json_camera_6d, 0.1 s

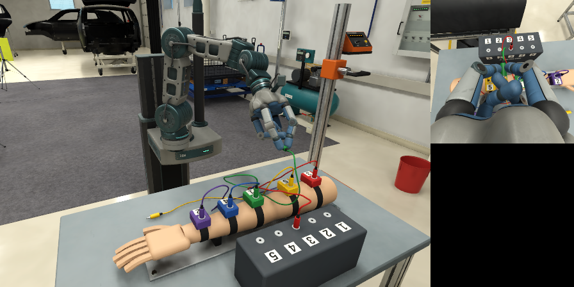R 173 2 697, 24 92 -32, -84 36 40, 0, tips 0 -15 159, 20 0 160, 0 -14 130, 24 0 98. Base. Camera 552, 1 -91 -42
{"arm": {"position": [0.173, 0.002, 0.697], "rotation": [-0.484, -0.170, -0.858, -0.841, 0.360, 0.404], "gripper": 0.000, "thumb": [0.000, -0.015, 0.159], "index": [0.020, 0.000, 0.160], "middle": [0.000, -0.014, 0.130], "ring": [0.024, 0.000, 0.098]}, "base": [0.000, 0.000, 0.000]}

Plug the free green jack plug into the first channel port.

{"arm": {"position": [0.115, -0.003, 0.721], "rotation": [-0.385, -0.135, -0.913, -0.862, 0.405, 0.303], "gripper": 0.000, "thumb": [0.000, -0.001, 0.153], "index": [0.003, 0.000, 0.152], "middle": [0.000, -0.018, 0.127], "ring": [0.023, 0.000, 0.099]}, "base": [0.000, 0.000, 0.000]}
